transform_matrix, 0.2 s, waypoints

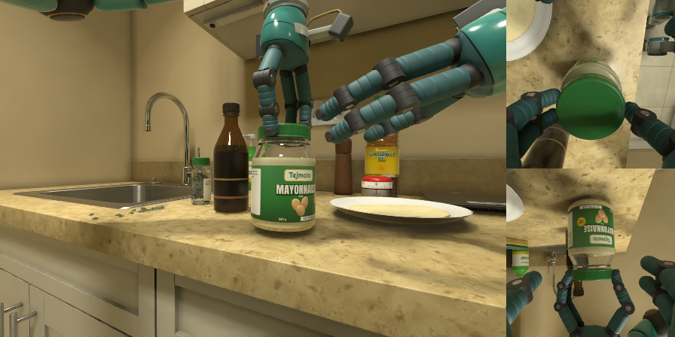R 458 61 127, 21 89 -40, -97 23 0, 102, tips 0 -60 145, 12 59 147, -12 59 147. L 480 156 136, -1 1 -100, -100 4 1, 62, tips 0 41 145, 12 -38 147, -12 -39 147. Camera 178 43 87, 88 47 -1, 47 -88 0
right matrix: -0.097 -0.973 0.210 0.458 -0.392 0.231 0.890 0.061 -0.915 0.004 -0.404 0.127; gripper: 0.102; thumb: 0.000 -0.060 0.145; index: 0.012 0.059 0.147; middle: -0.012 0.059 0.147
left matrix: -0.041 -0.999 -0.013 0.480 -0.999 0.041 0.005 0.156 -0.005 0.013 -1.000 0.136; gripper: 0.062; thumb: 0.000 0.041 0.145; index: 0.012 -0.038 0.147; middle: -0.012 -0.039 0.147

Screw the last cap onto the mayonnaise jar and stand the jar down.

right matrix: -0.096 -0.973 0.211 0.457 -0.392 0.231 0.891 0.061 -0.915 0.003 -0.403 0.128; thumb: 0.000 -0.061 0.146; index: 0.012 0.060 0.147
left matrix: -0.038 -0.999 -0.013 0.480 -0.999 0.038 0.005 0.156 -0.005 0.013 -1.000 0.132; gripper: 0.048; thumb: 0.000 0.010 0.137; index: 0.012 -0.013 0.142; middle: -0.012 -0.013 0.141
